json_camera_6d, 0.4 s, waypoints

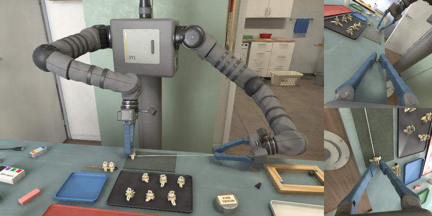R -128 164 810, -3 100 4, -9 4 -100, 9. L 207 168 776, -94 20 27, 10 -62 78, 8. Camera 1291, 0 -92 -38
{"right": {"position": [-0.128, 0.164, 0.810], "rotation": [0.996, 0.035, -0.087, -0.088, 0.040, -0.995], "gripper": 0.009}, "left": {"position": [0.207, 0.168, 0.776], "rotation": [-0.324, -0.756, -0.568, 0.096, -0.624, 0.775], "gripper": 0.008}}

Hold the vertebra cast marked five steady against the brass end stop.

{"right": {"position": [-0.128, 0.164, 0.810], "rotation": [0.996, 0.035, -0.087, -0.088, 0.040, -0.995], "gripper": 0.008}, "left": {"position": [0.203, 0.166, 0.776], "rotation": [-0.324, -0.756, -0.568, 0.096, -0.624, 0.775], "gripper": 0.007}}
